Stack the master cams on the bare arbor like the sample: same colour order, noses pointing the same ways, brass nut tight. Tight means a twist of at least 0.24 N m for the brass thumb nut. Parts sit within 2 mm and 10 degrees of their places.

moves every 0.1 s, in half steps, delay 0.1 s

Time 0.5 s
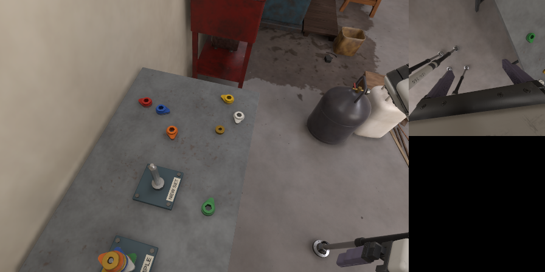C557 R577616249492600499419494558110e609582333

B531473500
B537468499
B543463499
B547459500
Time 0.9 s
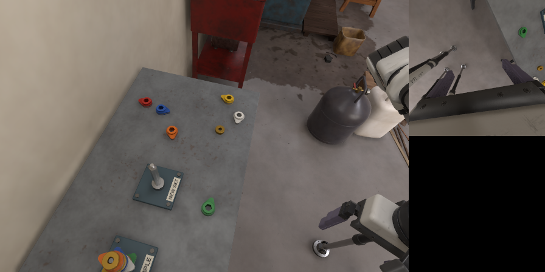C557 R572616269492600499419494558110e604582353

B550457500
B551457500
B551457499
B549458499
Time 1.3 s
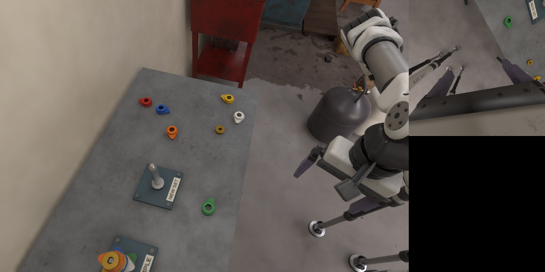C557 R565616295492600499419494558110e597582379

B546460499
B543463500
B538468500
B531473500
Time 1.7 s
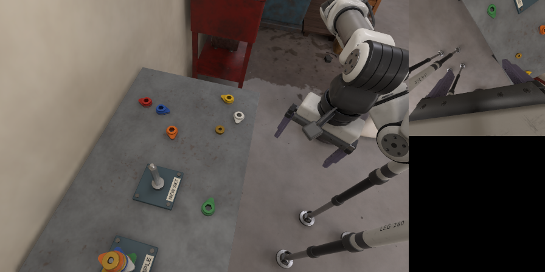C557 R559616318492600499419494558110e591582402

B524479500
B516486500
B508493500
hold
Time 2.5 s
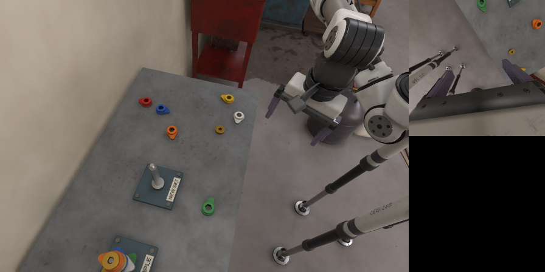C557 R557616327492600499419494558110e589582411

R469542482486498508490
R453566474478498511500
R444578469476498514483
R438582464473498518500
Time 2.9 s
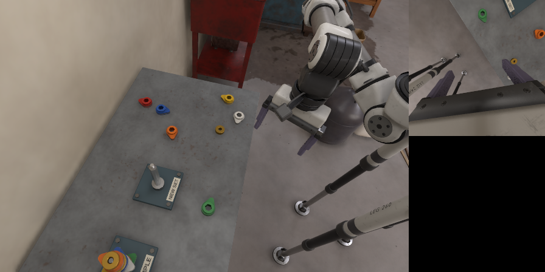C557 R548628323485598486419496558096e586591414

R438582464473498518491
R438582464471500518500
R438584464471500518494
R438582464471500518500
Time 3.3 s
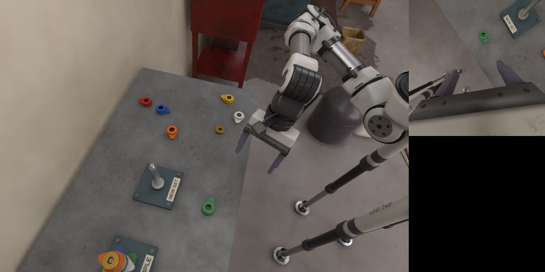C557 R536645315475591467419498558081e584608418

R438582464473498518497e497602508
R436582465473500518500
R437582467473500519500
R439580466473500519500
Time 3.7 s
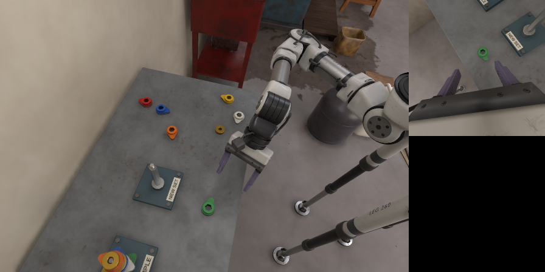C557 R523661308465580451418500558078e583628418

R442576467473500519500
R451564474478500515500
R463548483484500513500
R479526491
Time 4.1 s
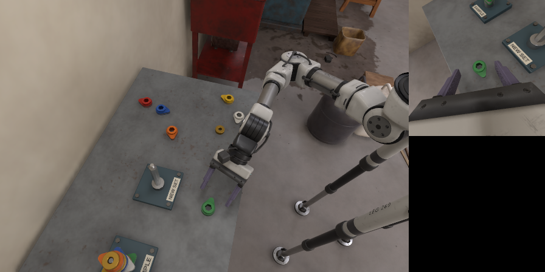C557 R514674302458567439418500557078e585646416

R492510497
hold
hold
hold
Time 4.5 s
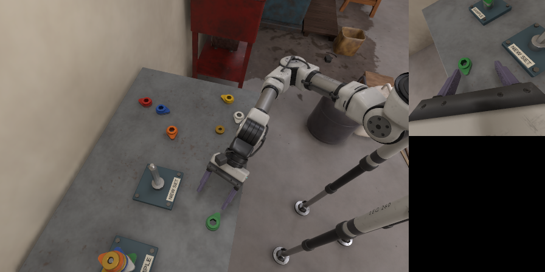C557 R513675302457566438418500557078e585647415

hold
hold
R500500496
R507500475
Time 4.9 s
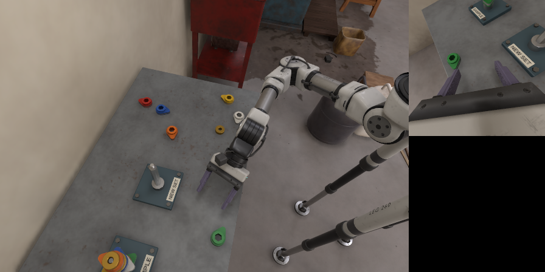C557 R513675302457566438418500557078e585647415

R517500450498498501500
R527500422498496501500
R531500410500496500500
R530500419500496500500
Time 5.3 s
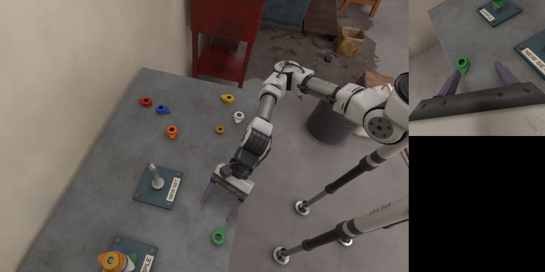C557 R517675288458565437417500556078e577651408

R523500439
R513500467
R506500487500498500500
hold
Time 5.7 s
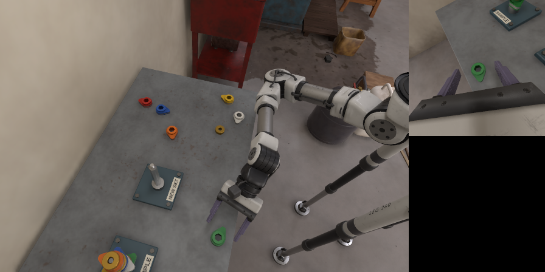C557 R520675280458565437416500555078e572653403

hold
R494520491500500500490
R490538485500500500484
R488546481
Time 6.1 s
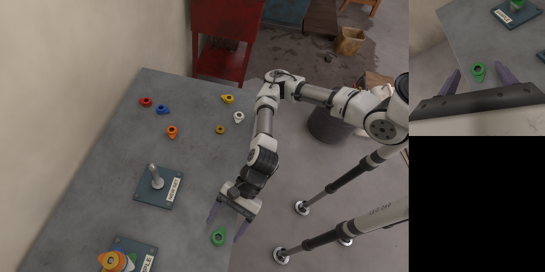C557 R519679279459565436416500554078e571654401

R490542485500500500482
R493534488
R494526491
R498514494
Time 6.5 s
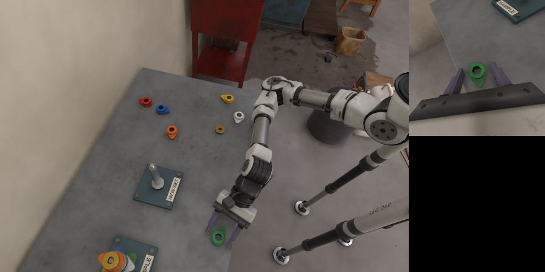C557 R518686276459565436416500554060e571658399

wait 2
R500500500500500500460
R500500500500500500460
R500500500500500500460
hold
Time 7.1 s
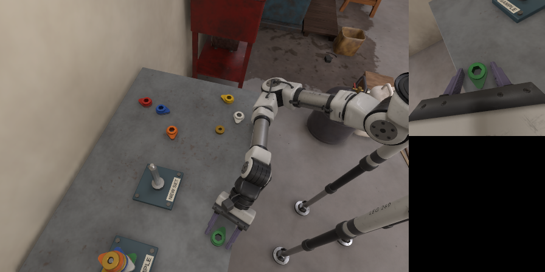C557 R518687276459565436416500554060e571659398

R500500500500500500460
R500500500500500500460
R500500500500500500490
R500500500500500500490
R500500500500500500490
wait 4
R493472505500502500500
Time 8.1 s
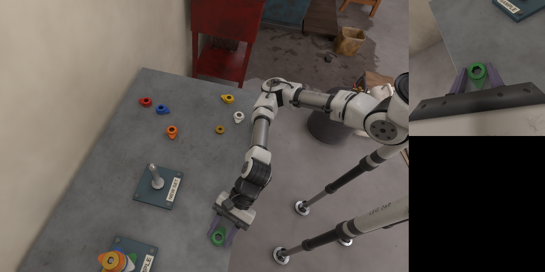C557 R518687276459565436416500554044e571659398

R486442512
R469416525500506500500
R457410537500508500500
R445410546498508501500
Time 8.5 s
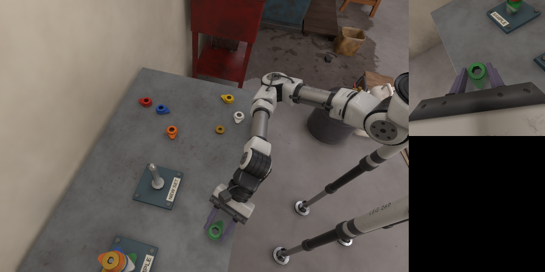C557 R514675279457565438418500557044e569654400

R440414550498508501500
R435418554500508500500
R434424555500508500500
R433428557500508500500
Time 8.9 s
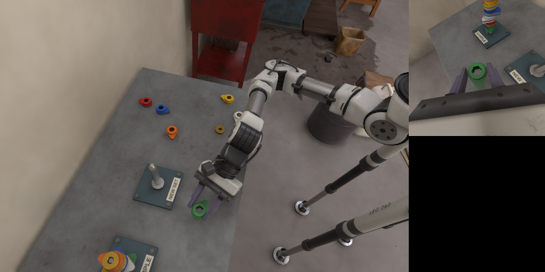C557 R501658289454565440421500561044e568642403

R431430558500508500500
R426436562501510502500
R422448564501510502500
R418468570500510500500
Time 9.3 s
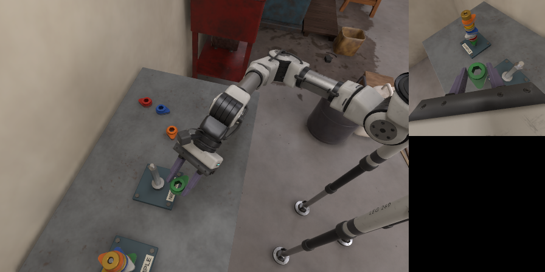C557 R485644303450565443425500566044e567632405

R418484570498508501500
R430498561498508501500
R447504545
R471504525
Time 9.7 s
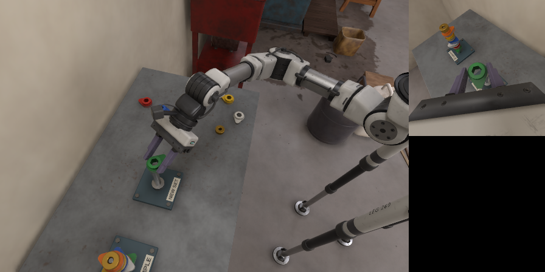C557 R471642314447565445428501570044e566631405

hold
hold
hold
R500500500
hold
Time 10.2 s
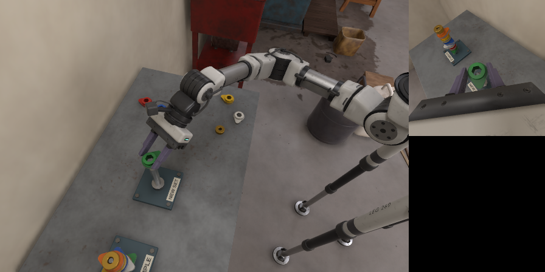C557 R469643316447565445428500570044e566632404

R499500498
hold
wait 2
R504508499
R505516496
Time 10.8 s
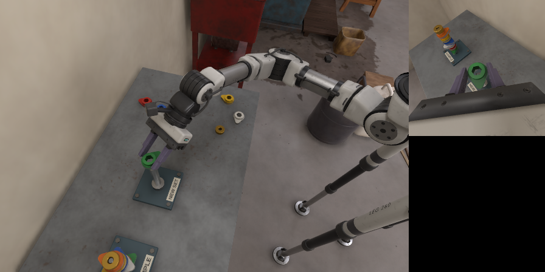C557 R469643315447565445428500570044e566632404

R503524497
R502524499
R502526499
R502528499
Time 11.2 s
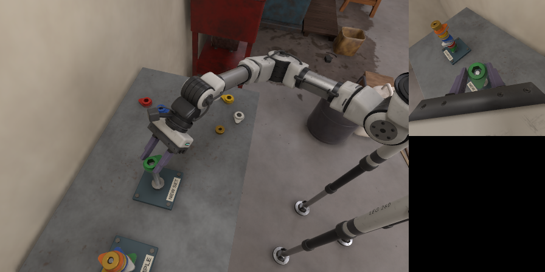C557 R469647315447565445428500570044e567634404

R500538500
R500552500
R500564500
R500568500
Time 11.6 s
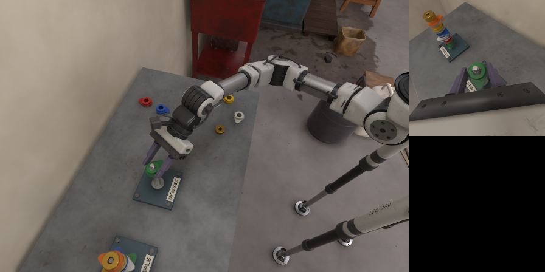C557 R469656315447565445428500570044e568638404

R500570500
R501570502
R501566502
R501556502
